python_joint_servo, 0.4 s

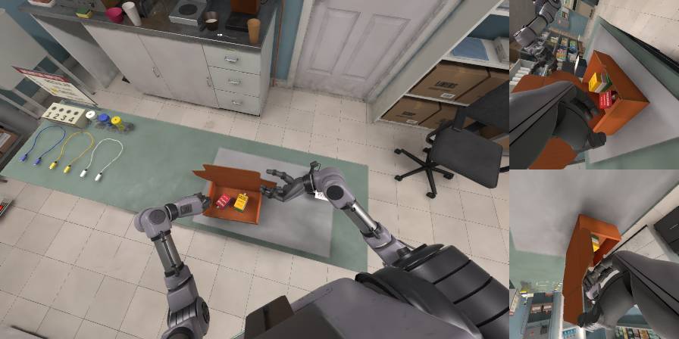R joints -24 28 137 75 -64 165, 366 -142 264, 67 73 10, -34 43 -83, 68, tips 15 5 124, 24 88 125, 5 88 125, -11 40 66, -27 38 59. L joints 2 3 107 52 -93 -116, 439 133 120, 50 -28 -82, 43 90 -4, 32, tips 15 -23 124, 23 -71 125, 5 -70 125, -11 -40 66, -27 -38 60. Torso joints 662. Base. Camera 211 -23 869, 33 -15 -93, -41 -91 0
right.servo_j([-0.411, 0.483, 2.385, 1.314, -1.109, 2.880])
right.gripper.move(0.068)
right.move_thumb(0.015, 0.005, 0.124)
right.move_index(0.024, 0.088, 0.125)
right.move_middle(0.005, 0.088, 0.125)
right.move_ring(-0.011, 0.040, 0.066)
right.move_little(-0.027, 0.038, 0.059)
left.servo_j([0.030, 0.045, 1.862, 0.916, -1.630, -2.023])
left.gripper.move(0.032)
left.move_thumb(0.015, -0.023, 0.124)
left.move_index(0.023, -0.071, 0.125)
left.move_middle(0.005, -0.070, 0.125)
left.move_ring(-0.011, -0.040, 0.066)
left.move_little(-0.027, -0.038, 0.060)
torso.move(0.662)
base.move(0.000, 0.000, 0.000)

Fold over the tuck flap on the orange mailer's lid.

right.servo_j([-0.381, 0.412, 2.376, 1.272, -1.169, 2.917])
right.move_index(0.025, 0.089, 0.125)
right.move_ring(-0.012, 0.040, 0.065)
right.move_little(-0.027, 0.037, 0.059)
left.servo_j([0.045, -0.008, 1.837, 0.871, -1.708, -2.149])
left.move_index(0.023, -0.070, 0.125)
left.move_ring(-0.011, -0.040, 0.067)
